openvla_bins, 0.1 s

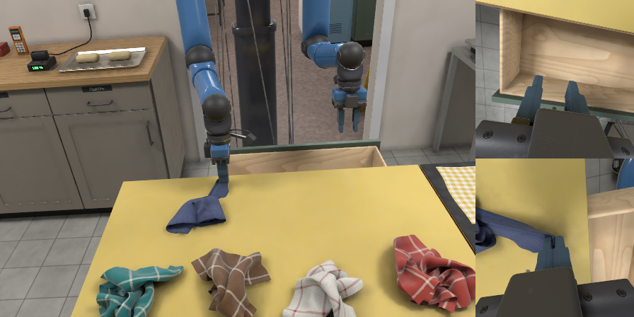R -41 57 1254, 7 87 49, 1 -49 87, 4. L 342 -97 1324, 7 90 42, -100 6 5, 34. Base. Camera 1547, -7 -84 -54

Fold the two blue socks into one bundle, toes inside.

128 127 129 128 128 128 0 128 128 128 128 128 128 92 128 128 128
